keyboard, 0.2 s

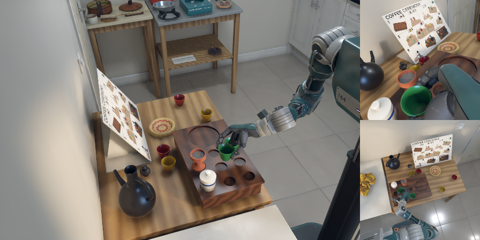R 116 812 824, -58 66 -47, -63 0 78, 47, tips 14 14 124, 24 76 125, 7 75 125, -10 43 56, -22 41 51. Base. Camera 1836, -4 63 78, 100 6 0

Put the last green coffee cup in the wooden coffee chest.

> d5 f15 s35 q3 x15
